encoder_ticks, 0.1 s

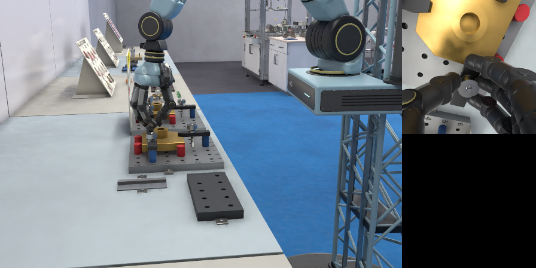R joints -18 29 -19 122 24 27 -43, 620 29 93, 8 4 -100, 92 39 9, 20, tips 0 -22 175, 30 3 176, 0 20 178, -30 8 177. Torso joints 537. Base. Camera 515 1418 427, -3 -96 -27, -100 4 -1
1848,2379,1837,3441,2325,2355,1562,20,0,-22,175,30,3,176,0,20,178,-30,8,177,537,0,0,2048

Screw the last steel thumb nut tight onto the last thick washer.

1845,2380,1835,3440,2326,2356,1568,4,0,-7,169,30,-2,174,0,10,174,-30,2,174,537,0,0,2048
